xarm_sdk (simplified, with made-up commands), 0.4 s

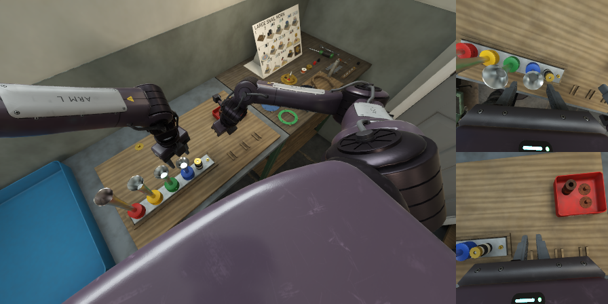R 507 -266 142, 37 5 -93, 14 -99 0, 16. L 451 -52 201, 0 0 -100, 33 -94 0, 61. Camera 112 -40 751, 41 -27 -87, -55 -83 0
right.set_servo_cartesian([507.0, -266.2, 142.3, 180.0, -21.9, 8.1])
right.set_gripper_position(126)
left.set_servo_cartesian([450.9, -52.1, 201.2, -179.8, 0.1, 19.2])
left.set_gripper_position(474)

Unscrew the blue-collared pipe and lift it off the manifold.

right.set_servo_cartesian([507.1, -266.2, 142.2, 180.0, -21.9, 8.1])
left.set_servo_cartesian([451.0, -51.5, 195.4, -180.1, 0.0, 17.7])
